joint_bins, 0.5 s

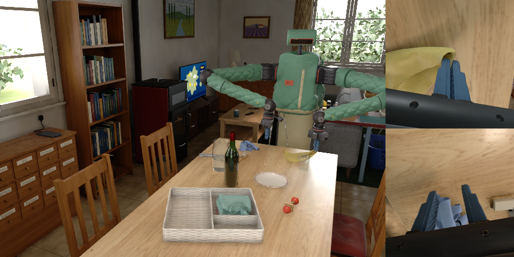R joints 91 39 -109 122 81 -74 -6, 610 -87 126, 0 0 -100, 100 0 0, 36. L joints 88 55 -114 127 73 -71 -126, 569 222 71, 0 0 -100, 36 93 0, 2. Torso joints 703. Base. Camera 2655 321 811, -87 -40 -30, -42 91 0

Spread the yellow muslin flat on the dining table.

127 123 129 121 129 128 126 83 126 135 124 130 122 131 126 0 128 128 128 128
